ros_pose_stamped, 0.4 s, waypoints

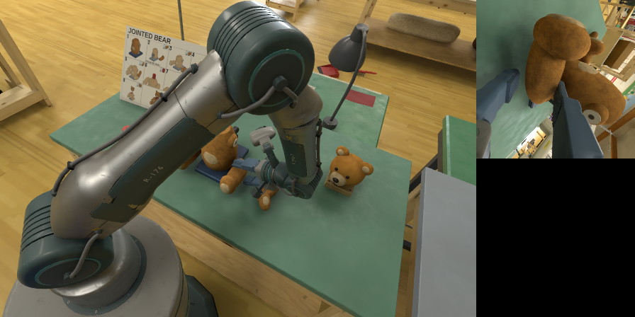R 414 -234 938, 48 71 -52, 16 51 84, 61. Base. Camera -94 -281 1551, 65 6 -75, 17 -98 6
pose: {position: {x: 0.4141, y: -0.2336, z: 0.9380}, orientation: {x: 0.190, y: 0.851, z: 0.457, w: 0.178}}
gripper: {position: 0.0611}
base: {forward: 0.0000, left: 0.0000, turn_left: 0.000}

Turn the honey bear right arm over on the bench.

pose: {position: {x: 0.3840, y: -0.2761, z: 0.9743}, orientation: {x: 0.190, y: 0.851, z: 0.457, w: 0.178}}
